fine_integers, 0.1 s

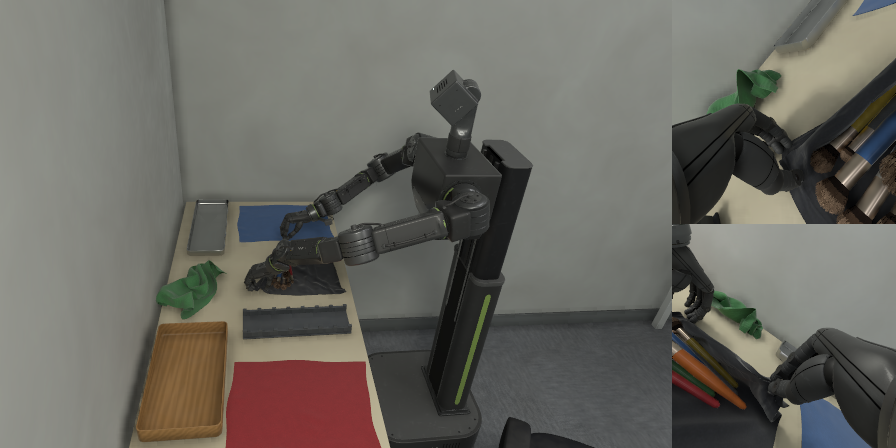R 527 -218 70, 45 20 -87, 88 5 47, 0, tips 14 32 105, 18 42 105, 4 39 105, -11 38 102, -23 40 91. L 619 -18 13, 1 -7 -100, -93 38 -3, 28, tips 13 -19 104, 18 -58 105, 4 -59 105, -10 -60 102, -23 -61 92. Base. Camera 636 1297 1069, -16 -84 -52, -99 14 7
52703,-21812,7040,19096,21136,6860,0,1406,3166,10509,1779,4190,10542,420,3896,10501,-1060,3787,10231,-2300,3988,9133,61930,-1813,1272,17325,-25831,915,2755,1272,-1854,10420,1765,-5798,10523,353,-5940,10518,-1046,-5957,10235,-2342,-6145,9170,0,0,0

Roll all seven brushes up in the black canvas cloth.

52741,-21796,7039,19094,21138,6856,58,1685,6297,8925,1572,2455,9733,419,3114,10101,-1060,3781,10231,-2297,3974,9127,61904,-1786,931,17345,-25844,958,1890,1268,-2257,10421,1766,-5323,10513,352,-5443,10520,-1047,-5402,10235,-2342,-5630,9171,-3,15,-3
